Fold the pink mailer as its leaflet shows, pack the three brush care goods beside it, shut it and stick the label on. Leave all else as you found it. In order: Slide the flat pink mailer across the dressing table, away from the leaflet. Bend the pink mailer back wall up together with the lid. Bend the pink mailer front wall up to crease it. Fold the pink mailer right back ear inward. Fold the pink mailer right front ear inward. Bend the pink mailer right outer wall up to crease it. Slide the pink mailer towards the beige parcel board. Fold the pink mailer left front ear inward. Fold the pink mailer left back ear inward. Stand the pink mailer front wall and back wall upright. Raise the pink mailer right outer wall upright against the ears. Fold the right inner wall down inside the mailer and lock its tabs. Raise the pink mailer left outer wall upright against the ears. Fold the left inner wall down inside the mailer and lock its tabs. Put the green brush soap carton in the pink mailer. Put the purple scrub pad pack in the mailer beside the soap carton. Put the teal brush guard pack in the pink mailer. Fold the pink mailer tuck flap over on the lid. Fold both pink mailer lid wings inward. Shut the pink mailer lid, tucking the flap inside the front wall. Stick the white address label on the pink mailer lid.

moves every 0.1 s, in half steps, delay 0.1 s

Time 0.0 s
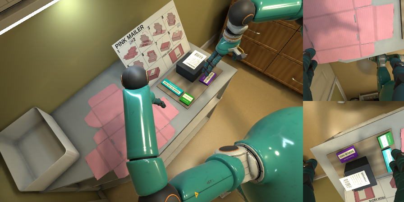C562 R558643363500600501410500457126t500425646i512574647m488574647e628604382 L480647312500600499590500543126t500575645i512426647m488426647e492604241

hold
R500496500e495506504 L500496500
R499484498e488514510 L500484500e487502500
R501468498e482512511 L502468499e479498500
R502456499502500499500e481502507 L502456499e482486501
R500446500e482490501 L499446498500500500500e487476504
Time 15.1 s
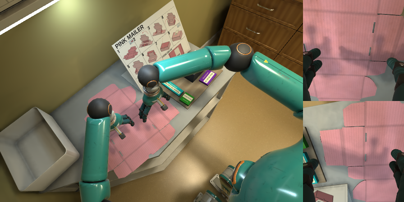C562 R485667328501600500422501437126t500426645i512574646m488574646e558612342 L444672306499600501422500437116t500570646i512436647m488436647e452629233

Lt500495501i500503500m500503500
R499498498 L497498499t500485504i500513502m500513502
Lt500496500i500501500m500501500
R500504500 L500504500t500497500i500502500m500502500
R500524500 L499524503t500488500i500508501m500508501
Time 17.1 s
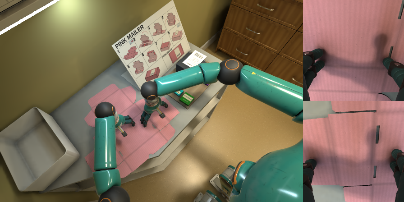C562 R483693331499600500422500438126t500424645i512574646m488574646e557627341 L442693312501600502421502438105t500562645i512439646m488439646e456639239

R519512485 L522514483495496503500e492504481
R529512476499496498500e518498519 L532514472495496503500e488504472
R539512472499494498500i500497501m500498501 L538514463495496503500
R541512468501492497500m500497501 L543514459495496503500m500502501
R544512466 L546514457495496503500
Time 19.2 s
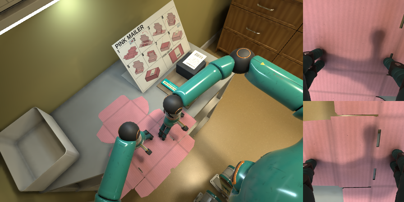C562 R504693315499600500429500429126t500424645i512575646m488574646e569626352 L466693292501600502431502428106t500563645i512439647m488439647e450642218

Rm500496502 Lt500499500
hold
Ri500495502
R504512499501496497500
L504514492t500499501
R506512501499494498500t500505502 L506514491495500503500m500502500
L506514491495498503500
R504512502501494497500i500495502 L506514491494498502500i500505501
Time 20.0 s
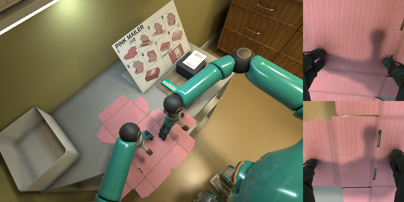C562 R504693315499600500430499428126t500425645i512574646m488574647e569626352 L466693291501600503432502427106t500562646i512439646m488440647e450642218

Ri500495502 Lm500501500
Rm500495502
Rt500504502
Lt500499500
R503510501 L503510493t500495500i500507501m500505500
R503494501e500488500 L503490493t500488500i500513500m500512500
R503478501 L499468496498500501500t500496500
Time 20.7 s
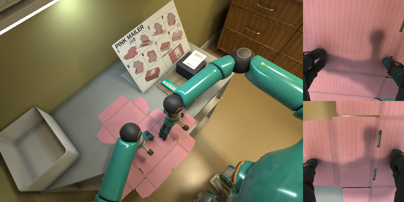C562 R504693315500600500431500427126t500426646i512573647m488574647e569626352 L467693290501600501433502426103t500561646i512440646m488442646e450642218

R497476492501498502500t500502500i500498501 L489456498513494494500t500495501i500504501m500505501
R492488474503500505500t500497499i500503499m500502499 L477462494528486484500t500481500i500513501m500514501
R483496446506502506500t500496498m500504498 L453470488538482477500t500497500i500502500m500502500
R474500421507504507500i500504498 L429474487545478474500t500500499i500503500m500504500
R468502401507504507500 L406476488547478473500t500488498i500512498m500511498
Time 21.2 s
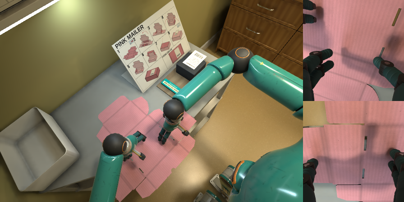C562 R501689305496600504431500428126t500426646i512573647m488573647e563623347 L457682289513595529446531422076t500548646i512454647m488455647e449639199

R466502395507504507500e432496435 L395478491547478473500t500500499i500498499m500497499
R468500399506504508500 L387482493548476475500
R475502408506504508500 L387486496548476475500i500492500
R487504434506504508500 L395490505548478475500t500504500m500496500
R496504462504502507500 L410498512547478476500e514552503
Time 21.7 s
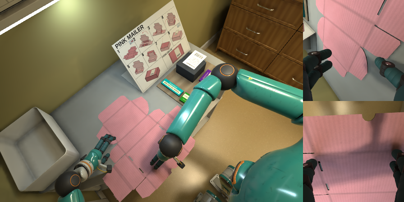C562 R494690281489599510428499430126t500425645i512574646m488574646e550623333 L430676289523571567471570435077t500547645i512453646m488453646e452642185

R502508482 L427506520543484478500
R506516491 L441514527541492482500
R505526497500500500500 L453532534536498486500
R503526498 L462542537530502492500
R502516499 L495530539518506495500
